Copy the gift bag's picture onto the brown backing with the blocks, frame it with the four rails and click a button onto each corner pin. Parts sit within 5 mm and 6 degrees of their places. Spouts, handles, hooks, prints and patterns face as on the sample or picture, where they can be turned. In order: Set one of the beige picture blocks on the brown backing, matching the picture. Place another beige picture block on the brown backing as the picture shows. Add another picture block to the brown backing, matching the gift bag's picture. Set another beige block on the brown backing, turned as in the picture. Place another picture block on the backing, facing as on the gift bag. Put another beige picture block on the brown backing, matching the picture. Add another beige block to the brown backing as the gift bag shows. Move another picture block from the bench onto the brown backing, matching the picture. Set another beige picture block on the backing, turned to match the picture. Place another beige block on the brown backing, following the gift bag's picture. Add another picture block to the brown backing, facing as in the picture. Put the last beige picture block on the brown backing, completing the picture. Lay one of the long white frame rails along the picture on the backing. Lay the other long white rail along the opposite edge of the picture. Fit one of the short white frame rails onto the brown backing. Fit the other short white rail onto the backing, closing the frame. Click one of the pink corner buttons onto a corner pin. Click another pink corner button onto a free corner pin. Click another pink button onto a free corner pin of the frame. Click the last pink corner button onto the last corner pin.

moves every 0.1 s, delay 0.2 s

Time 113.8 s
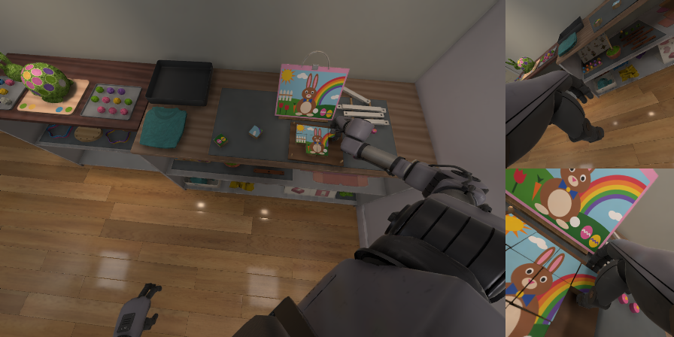C569 R599695374500600501512499599051t515512625i523579625m505579626r488543556l472540551e629613282 L423683201500600500515500401060t515491624i524416626m505416626r489460566l473462559e449604105 E461569

R446486502500508500500r500499506l500499505
R439492502500509500500t501500500r500500504l500499504
R436494503500509500500l500499503
R436494503500509500500t500501500r500500502l500499502
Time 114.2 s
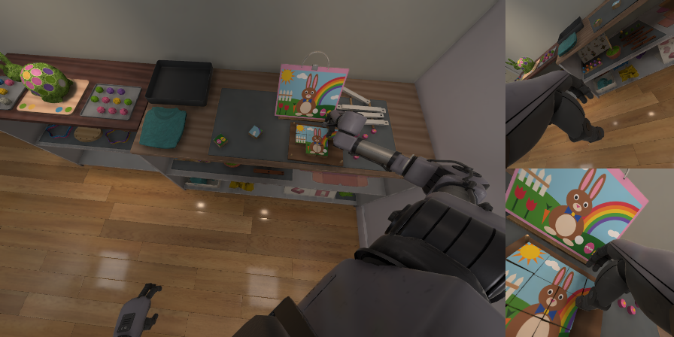C569 R589686375500600501517499599061t514509625i524584625m505585626r489540562l473539555e625617283 L423683201500600500515500401060t515491624i524416626m505416626r489460566l473462559e449604105 E461569

R436495503500509500500
R436498503500509500500
R437500503500509499500
R436502503500510499500
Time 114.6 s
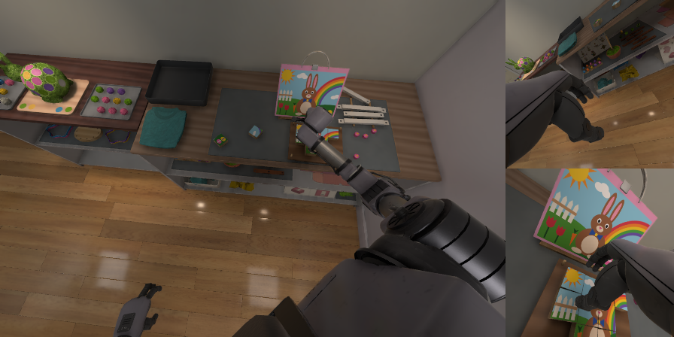C569 R559683376500600501532499595060t515509624i524584625m505584626r489540566l473537559e594640281 L423683201500600500515500401060t515491624i524416626m505416626r489460566l473462559e449604105 E461569

R437506503500510500500
R438509503500509500500
R440511503500508500500
R443512503500508500500
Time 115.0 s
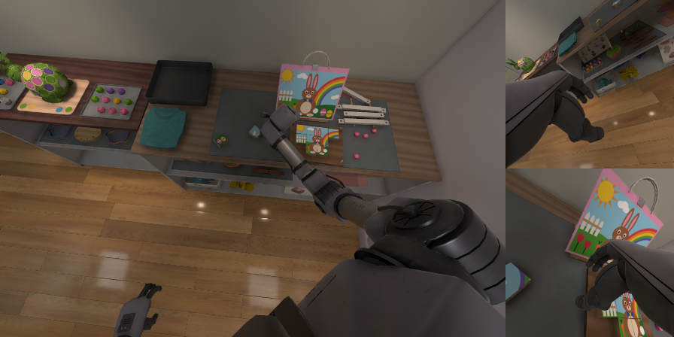C569 R532684376500600501544499590060t515509624i524584625m505584626r489540566l473537559e560646282 L423683201500600500515500401060t515491624i524416626m505416626r489460566l473462559e449604105 E461569

R453511502500507500500
R464509502500506500500
R481506501
hold
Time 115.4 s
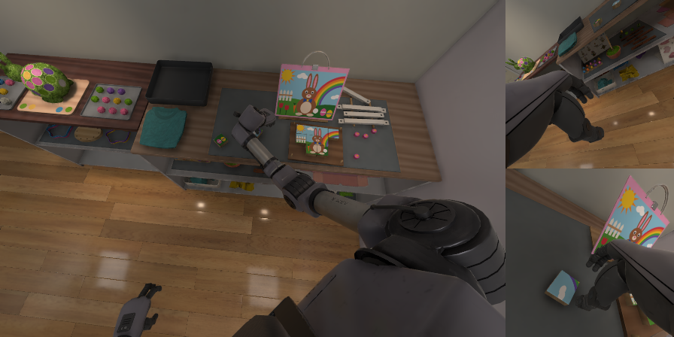C569 R509688377501600500554499584060t515509624i524584625m505584626r489540566l473537559e537639285 L423683201500600500515500401060t515491624i524416626m505416626r489460566l473462559e449604105 E461569

hold
hold
R500510500500500501500
R500520500500501501500
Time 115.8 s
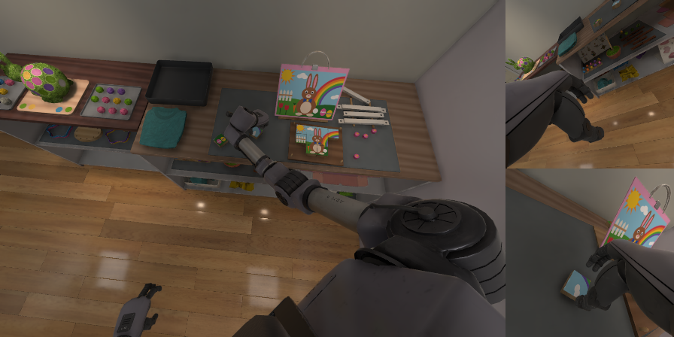C569 R504690377501600500557499582060t515509624i524584625m505584626r489540566l473537559e532637287 L423683201500600500515500401060t515491624i524416626m505416626r489460566l473462559e449604105 E461569

R500525499
R500521500
R500513500
R500505500
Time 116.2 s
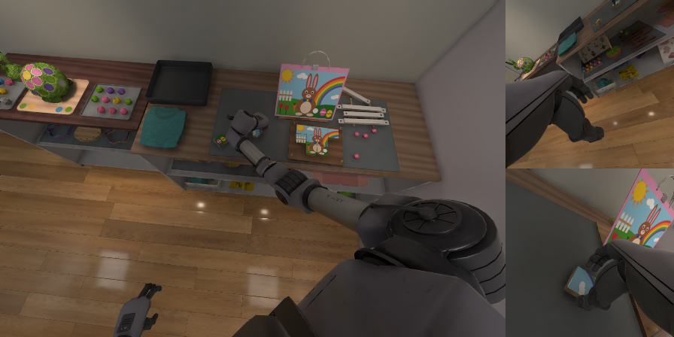C569 R504696377500600500557500582060t515509624i524584625m505584626r489540566l473537559e531636287 L423683201500600500515500401060t515491624i524416626m505416626r489460566l473462559e449604105 E461569

hold
hold
hold
hold
Rt500503500i500497500m500496500
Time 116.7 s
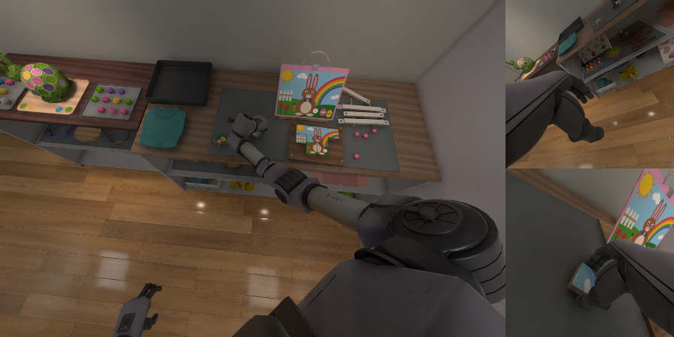C569 R503700377500600500557500582060t515509624i524584625m505584626r489540566l473537559e531636288 L423683201500600500515500401060t515491624i524416626m505416626r489460566l473462559e449604105 E461569

Rt500505500i500495500m500495500
Rm500494500
Rt500504500i500495500m500494500
Rt500504500i500495500m500494500
Rt500499500i500495500m500499499
